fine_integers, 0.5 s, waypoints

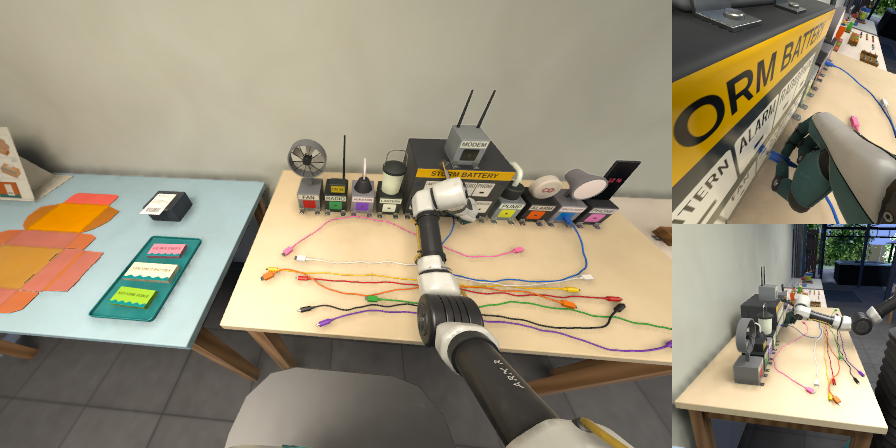R 665 -339 40, 40 7 -91, 14 -99 -1, 0, tips 18 35 107, 18 57 109, 7 45 62, -10 44 56, -22 42 50. Base. Camera 96 2 582, 67 6 -74, 8 -100 -1
66494,-33944,3992,-30272,-2165,-6445,35,1814,3531,10664,1826,5651,10949,650,4481,6234,-1043,4359,5617,-2184,4185,5035,0,0,0

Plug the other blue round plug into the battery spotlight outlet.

67025,-33578,4192,-30244,-2210,-6474,0,2112,5436,9463,2326,3554,9448,652,4545,6170,-1055,4368,5622,-2137,4183,5032,-5,14,0
